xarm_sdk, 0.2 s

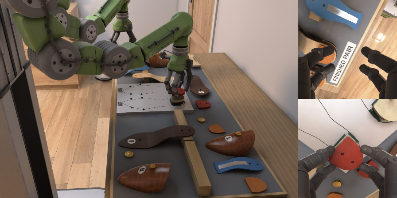R 489 108 81, 1 0 -100, 70 71 1, 43, tips 19 -29 147, 18 30 146, -18 29 146, -18 -31 146. L 273 502 125, 0 0 -100, -92 -38 0, 47, tips 19 31 147, 18 -31 147, -18 -31 147, -18 32 146. Base. Camera 300 -845 565, 7 87 -48, 100 -7 1
right.set_servo_cartesian([489.5, 108.3, 81.3, 179.5, 0.5, 135.2])
right.set_gripper_position(290)
right.move_thumb(18.5, -28.7, 146.8)
right.move_index(18.4, 30.3, 146.3)
right.move_middle(-18.4, 29.1, 146.5)
right.move_ring(-18.4, -30.6, 146.3)
left.set_servo_cartesian([273.1, 501.9, 124.6, 179.8, 0.1, -67.5])
left.set_gripper_position(315)
left.move_thumb(18.6, 31.3, 146.6)
left.move_index(18.4, -31.3, 146.6)
left.move_middle(-18.4, -31.1, 146.5)
left.move_ring(-18.4, 31.6, 146.3)
base.move(0.0, 0.0, 0.0)

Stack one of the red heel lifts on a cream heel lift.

right.set_servo_cartesian([489.2, 108.3, 69.1, 179.5, 0.5, 135.2])
right.set_gripper_position(188)
right.move_thumb(18.0, -23.5, 145.7)
right.move_index(18.4, 26.4, 145.5)
right.move_middle(-18.4, 22.2, 145.2)
right.move_ring(-18.4, -28.2, 146.1)
left.set_servo_cartesian([273.0, 501.8, 124.7, 179.8, 0.1, -67.5])
left.move_thumb(18.6, 30.8, 146.6)
left.move_index(18.4, -30.8, 146.7)
left.move_middle(-18.4, -31.7, 146.2)
left.move_ring(-18.4, 31.0, 146.3)
base.move(0.1, 0.0, 0.0)
